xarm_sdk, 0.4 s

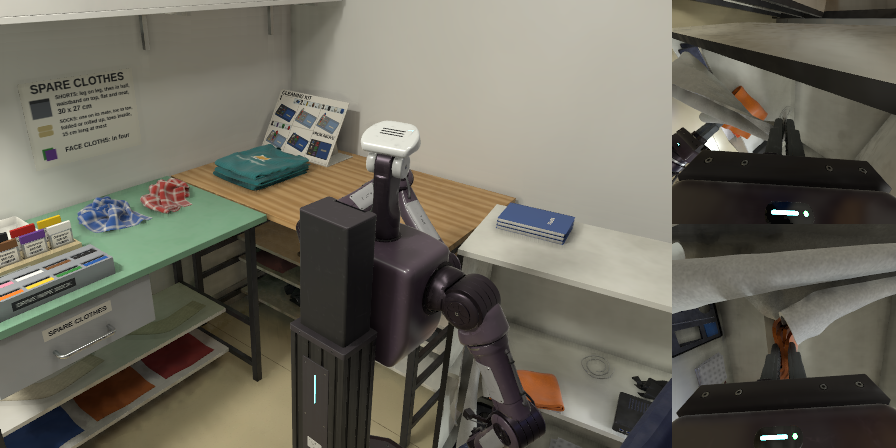R 471 -193 441, 94 32 -14, 13 4 99, 10. L 471 -56 700, 75 -20 -63, 64 1 77, 4. Base. Camera -871 -673 1661, 68 60 -43, 67 -74 2
right.set_servo_cartesian([471.5, -193.2, 441.2, 97.9, 0.0, 109.0])
right.set_gripper_position(76)
left.set_servo_cartesian([470.9, -56.0, 699.8, 129.2, 7.8, 81.5])
left.set_gripper_position(34)
base.move(0.0, 0.0, 0.0)

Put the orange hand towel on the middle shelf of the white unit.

right.set_servo_cartesian([475.4, -191.7, 440.8, 97.8, 0.0, 108.9])
right.set_gripper_position(2)
left.set_servo_cartesian([471.0, -56.0, 700.0, 129.0, 7.9, 81.5])
left.set_gripper_position(17)
base.move(-0.1, 0.0, 0.0)
